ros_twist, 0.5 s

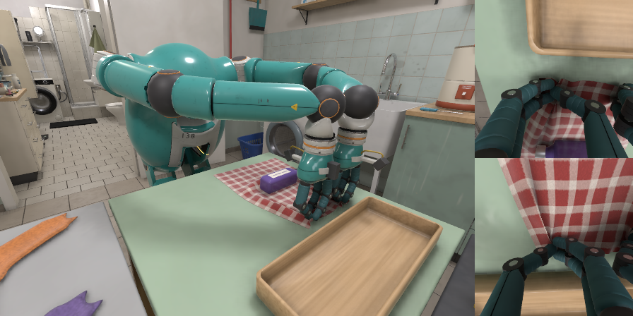R 630 5 818, 2 0 -100, 0 100 0, 0, tips 0 -5 143, 12 7 145, -12 6 145. L 630 122 815, 0 -1 -100, -1 -100 1, 0, tips 0 3 141, 12 -7 144, -12 -5 144. Base. Camera 862 -375 1118, -74 56 -38, 61 80 1

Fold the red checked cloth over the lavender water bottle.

right_twist: {linear: {x: -0.039, y: 0.001, z: 0.064}, angular: {x: 0.00, y: 0.00, z: 0.00}}
right_gripper: {position: 0.000}
right_thumb: {thumb_x: 0.000, thumb_y: 0.000, thumb_z: 0.000}
right_index: {index_x: 0.000, index_y: 0.000, index_z: 0.000}
right_middle: {middle_x: 0.000, middle_y: 0.000, middle_z: 0.000}
left_twist: {linear: {x: -0.039, y: -0.001, z: 0.074}, angular: {x: 0.00, y: 0.01, z: 0.00}}
left_gripper: {position: 0.000}
left_thumb: {thumb_x: 0.000, thumb_y: -0.002, thumb_z: 0.000}
left_index: {index_x: 0.000, index_y: 0.003, index_z: -0.001}
left_middle: {middle_x: 0.000, middle_y: 0.005, middle_z: -0.001}
cmd_vel: {linear: {x: 0.000, y: 0.000}, angular: {z: 0.000}}
